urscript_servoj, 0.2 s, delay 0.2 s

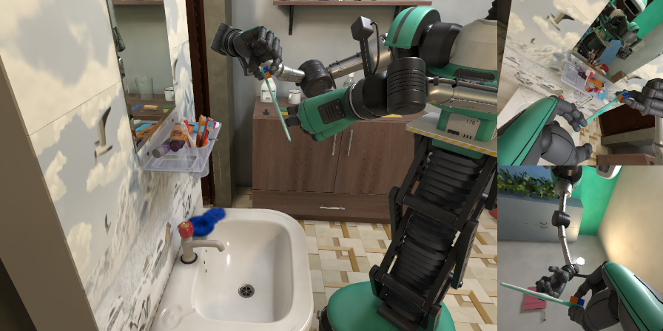R joints 57 34 -6 62 119 -96 -115, 563 -250 1345, 57 73 -38, -57 69 46, 5, tips 17 30 124, 16 55 125, 7 45 62, -10 43 56, -22 42 51. L joints 83 5 -65 43 119 -68 34, 552 -141 1287, -61 -72 -33, -79 49 38, 26, tips 15 -26 124, 24 -67 125, 7 -67 125, -10 -41 66, -21 -39 60. Torso joints 430. Camera 1052 258 1503, -57 -66 -48, -76 65 0
servoj([0.9923, 0.6013, -0.1056, 1.0741, 2.0706, -1.6763, -2.0024]) # right
rq_move(243) # right
set_thumb([0.017, 0.030, 0.124]) # right
set_index([0.016, 0.055, 0.125]) # right
set_middle([0.007, 0.045, 0.062]) # right
set_ring([-0.010, 0.043, 0.056]) # right
set_little([-0.022, 0.042, 0.051]) # right
servoj([1.4442, 0.0826, -1.1344, 0.7476, 2.0691, -1.1799, 0.5955]) # left
rq_move(186) # left
set_thumb([0.015, -0.026, 0.124]) # left
set_index([0.024, -0.067, 0.125]) # left
set_middle([0.007, -0.067, 0.125]) # left
set_ring([-0.010, -0.041, 0.066]) # left
set_little([-0.021, -0.039, 0.060]) # left
set_torso([0.430])

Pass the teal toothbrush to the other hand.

servoj([0.9361, 0.5247, -0.0451, 1.0273, 2.2123, -1.8255, -2.0937]) # right
rq_move(255) # right
set_thumb([0.017, 0.045, 0.120]) # right
set_index([0.019, 0.042, 0.120]) # right
set_ring([-0.010, 0.042, 0.056]) # right
set_little([-0.021, 0.042, 0.051]) # right
rq_move(187) # left
